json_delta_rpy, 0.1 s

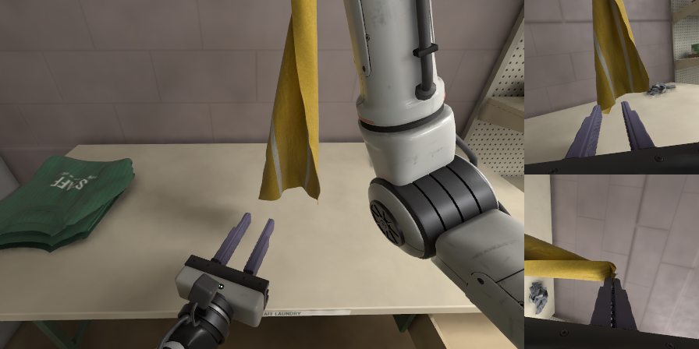R 622 -76 1403, 97 -15 -21, 21 0 98, 3. L 507 9 998, 94 -35 0, -35 -94 0, 36. Base. Head 0 34. Camera 159 0 1346, 83 0 -56, 0 -100 0

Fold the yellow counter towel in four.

{"right": {"grip": 0.03}, "left": {"position": {"x": 1.0, "y": -13.8, "z": -1.0}, "rotation": {"roll": -0.3, "pitch": -1.7, "yaw": 2.7}}}
